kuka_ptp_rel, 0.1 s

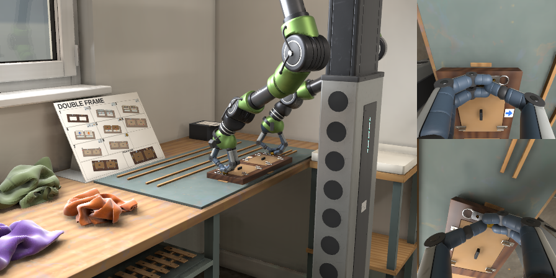R joints -12 -33 95 21 -25 150, 253 -167 35, 0 0 -100, -90 -43 0, 0, tips 0 -8 126, 12 2 127, -12 16 132. L joints -21 -33 95 -26 -25 -144, 254 176 36, 0 0 -100, 100 -9 0, 0, tips 0 5 127, 12 0 127, -12 -1 127. Torso joints 825. Base. Camera -673 1575 508, 57 -80 -21, -82 -58 0

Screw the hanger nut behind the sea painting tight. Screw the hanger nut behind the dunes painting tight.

R: PTP_REL {A1 0.06, A2 -0.02, A3 0.00, A4 0.09, A5 -0.01, A6 -0.13}
R: SET_index({index_x 0.0, index_y 1.2, index_z 1.1})
R: SET_middle({middle_x 0.0, middle_y -0.8, middle_z -1.9})
L: PTP_REL {A1 -0.22, A2 0.01, A3 0.00, A4 -0.24, A5 -0.10, A6 0.38}
L: GRIP(0.5)
L: SET_thumb({thumb_x 0.0, thumb_y -1.4, thumb_z -0.2})
L: SET_index({index_x 0.0, index_y 1.6, index_z -0.7})
